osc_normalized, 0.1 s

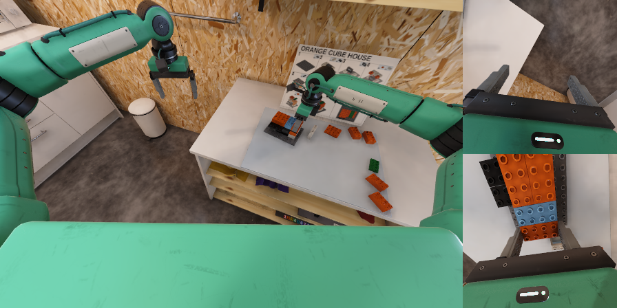R 634 -292 78, 0 0 -100, 83 -55 0, 62. L 619 200 235, 0 0 -100, 0 100 0, 110. Base. Camera 124 2 573, 57 1 -82, 1 -100 0

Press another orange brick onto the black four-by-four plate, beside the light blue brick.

[0.004, 0.004, 0.020, 0.006, -0.003, -0.006, -0.37, 0.002, -0.002, -0.001, 0.000, 0.000, 0.000, -1.00, 0.000, 0.000, 0.000]
